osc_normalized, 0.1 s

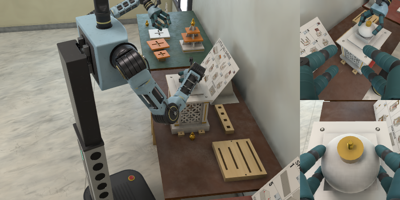R 503 24 270, 26 70 -66, 94 -34 1, 71, tips 19 -43 131, 19 45 131, -19 47 131, -19 -46 131. L 502 311 467, 28 -77 -58, -94 -34 0, 37, tips 19 27 131, 19 -27 131, -19 -27 131, -19 27 131. Base. Camera -261 -1148 1198, 32 72 -62, 90 -43 -3

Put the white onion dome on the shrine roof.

[0.000, 0.000, 0.000, 0.000, 0.000, 0.000, -0.01, 0.000, 0.000, 0.000, 0.000, 0.000, 0.000, 0.000, 0.000, 0.000, 0.000, 0.000, 0.000, 0.000, 0.000, 0.000, 0.000, 0.000, 0.000, 0.33, 0.000, 0.000, 0.000, 0.000, 0.000, 0.000, 0.000, 0.000, 0.000, 0.000, 0.000, 0.000, 0.000, 0.000, 0.000]
